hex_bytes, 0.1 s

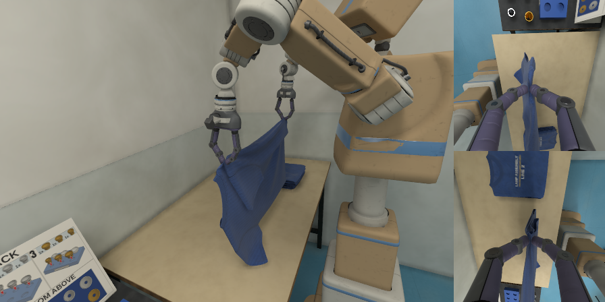R 275 236 1192, -9 99 5, 87 10 -48, 1, tips 0 -7 146, 0 10 147. L -26 236 640, -10 99 5, -87 -11 48, 1, tips 0 9 146, 0 -9 147. Base. Camera 692, -3 31 95, 100 9 0

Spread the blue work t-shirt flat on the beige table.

7FC7A486582B7FD800FFF80080080080080080080385D8687DD7FB801FFF800800800800800800800800800
